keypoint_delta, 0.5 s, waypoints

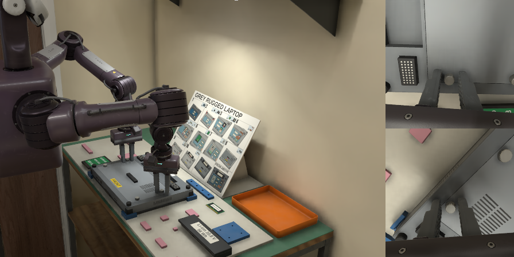R -92 724 1308, 0 100 0, -98 0 18, 23. L -240 724 1548, 0 100 0, -88 0 -47, 23. Base. Camera 1564, 1 36 93, 100 -1 0

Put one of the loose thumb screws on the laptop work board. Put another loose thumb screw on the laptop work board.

R500500499467500491531499510 L500500500520500527482500472 B500500500
